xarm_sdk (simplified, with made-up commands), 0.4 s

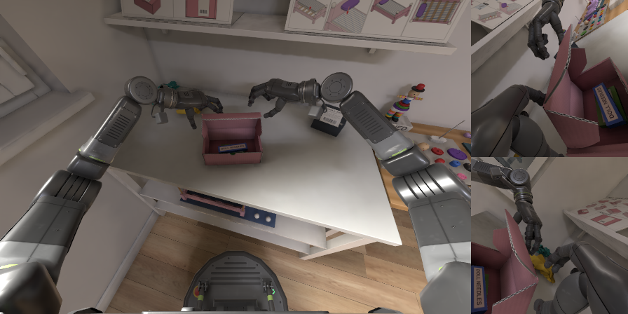R 592 -83 186, 25 46 -85, 36 77 53, 52, tips 15 14 124, 24 80 126, 6 80 125, -10 40 66, -21 39 60. L 598 103 137, 23 -26 -94, -36 87 -33, 96, tips 15 10 123, 24 -102 126, 6 -104 125, -10 -40 66, -22 -39 60. Base. Head 0 46. Camera 132 0 514, 61 0 -79, 0 -100 0
right.set_servo_cartesian([591.8, -82.6, 186.0, 148.1, 1.7, 154.0])
right.set_gripper_position(459)
right.move_thumb(14.8, 13.5, 124.3)
right.move_index(24.2, 80.3, 125.9)
right.move_middle(5.9, 80.5, 125.3)
right.move_ring(-9.7, 40.3, 66.2)
right.move_little(-21.0, 38.8, 60.1)
left.set_servo_cartesian([597.9, 103.4, 136.6, -160.4, 6.0, -155.1])
left.set_gripper_position(850)
left.move_thumb(14.7, 10.1, 123.4)
left.move_index(23.8, -102.1, 125.5)
left.move_middle(6.4, -104.3, 125.3)
left.move_ring(-10.0, -40.2, 65.9)
left.move_little(-21.6, -38.9, 59.6)
base.move(0.0, 0.0, 0.0)
head.move(0.0, 45.7)

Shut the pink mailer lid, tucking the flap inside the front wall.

right.set_servo_cartesian([587.2, -86.2, 218.8, 154.9, -1.4, 147.2])
right.move_thumb(14.9, 13.6, 124.7)
right.move_index(24.2, 80.5, 125.9)
right.move_middle(5.9, 80.3, 125.9)
right.move_ring(-9.7, 40.5, 66.3)
right.move_little(-20.7, 38.8, 60.0)
left.set_servo_cartesian([608.3, 99.5, 129.1, -178.0, 5.8, -155.6])
left.move_thumb(14.6, 10.0, 123.3)
left.move_index(23.9, -104.2, 125.4)
left.move_middle(6.3, -104.7, 125.3)
left.move_ring(-10.0, -40.3, 65.6)
left.move_little(-21.3, -38.9, 59.7)
base.move(0.0, 0.1, 0.0)
